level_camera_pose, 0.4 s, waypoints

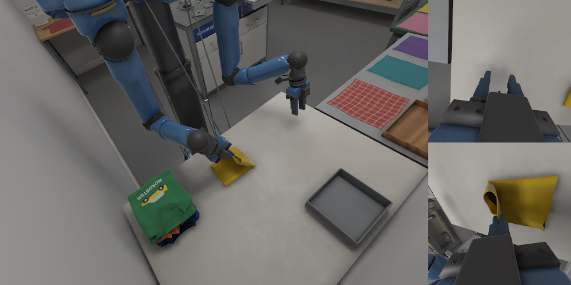R -50 711 491, 40 86 31, -68 51 -54, 3. L 270 694 687, 12 97 -22, -78 -4 -62, 39. Base. Camera 796, -13 78 61, 99 16 0
R488678373540586531432551446003 L568674422512597478422496438039 B500500500

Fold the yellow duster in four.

R487679372540586532433552447000
